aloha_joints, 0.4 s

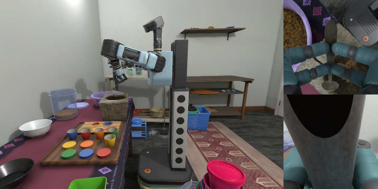R joints -42 70 48 133 48 -18 122, 525 -321 1076, 95 31 -5, 31 -95 0, 0, tips 19 12 115, 19 -17 84, -19 -20 80, -19 10 103. L joints 109 20 -99 108 117 -63 41, 348 -72 933, -15 -34 -93, -76 64 -11, 3, tips 19 9 108, 19 -10 108, -19 -8 108, -19 7 108. Torso joints 604. Base. Camera 118 1118 1106, 5 -97 -22, -100 -5 -2
[1.896, 0.357, -1.734, 1.888, 2.042, -1.101, 0.714, 0.02, 0.019, 0.009, 0.108, 0.019, -0.010, 0.108, -0.019, -0.008, 0.108, -0.019, 0.007, 0.108, -0.736, 1.228, 0.835, 2.318, 0.846, -0.316, 2.135, 0.00, 0.019, 0.012, 0.115, 0.019, -0.017, 0.084, -0.019, -0.020, 0.080, -0.019, 0.010, 0.103, 0.604, 0.000, 0.000, 0.000]

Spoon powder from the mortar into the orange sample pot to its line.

[1.849, 0.530, -1.697, 1.982, 2.114, -0.962, 0.896, 0.00, 0.019, 0.006, 0.106, 0.019, -0.005, 0.105, -0.019, -0.004, 0.105, -0.019, 0.004, 0.105, -0.751, 1.246, 0.869, 2.322, 0.884, -0.351, 2.122, 0.00, 0.019, 0.025, 0.104, 0.019, -0.021, 0.085, -0.019, -0.023, 0.083, -0.019, 0.018, 0.092, 0.604, 0.000, 0.000, 0.000]
